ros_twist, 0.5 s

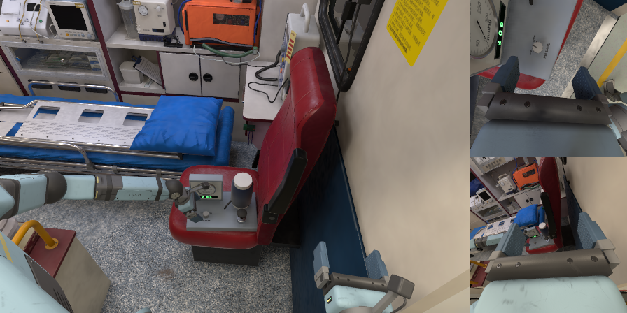R 567 -172 678, 71 70 -7, 69 -71 -12, 94. L 578 389 153, 39 -23 -89, -51 -86 -1, 94. Camera 239 -200 1205, 46 50 -73, 76 -65 3

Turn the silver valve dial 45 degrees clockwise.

finished: true
